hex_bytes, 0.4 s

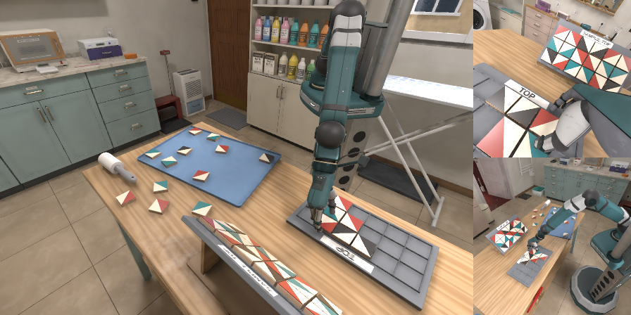R 247 513 421, 32 94 -10, -68 15 -72, 39, tips 15 10 125, 15 84 126, 6 44 70. Base. Camera 554, 0 58 82, 100 1 0

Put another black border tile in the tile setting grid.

6FA72464780B74A7749568008008007FE80C80080080080C800800800
